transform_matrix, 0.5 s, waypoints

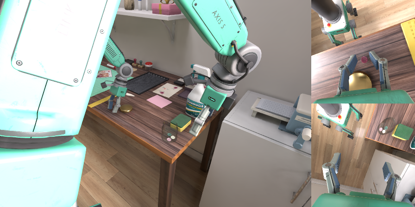R 459 -248 219, -5 21 -98, 97 23 0, 101. L 443 263 20, -42 0 -91, 0 100 0, 35. Base. Camera 67 -460 540, 59 62 -52, 73 -68 3
right matrix: -0.227 0.972 -0.053 0.459 0.949 0.233 0.214 -0.248 0.221 -0.001 -0.975 0.219; gripper: 0.101
left matrix: -0.906 -0.002 -0.423 0.443 -0.001 1.000 -0.005 0.263 0.423 -0.004 -0.906 0.020; gripper: 0.035
base: 0.000 0.000 0.000

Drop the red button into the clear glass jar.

right matrix: -0.227 0.972 -0.053 0.460 0.949 0.233 0.214 -0.248 0.221 -0.001 -0.975 0.219
left matrix: -0.909 -0.002 -0.418 0.442 -0.001 1.000 -0.003 0.263 0.418 -0.003 -0.909 0.012; gripper: 0.025
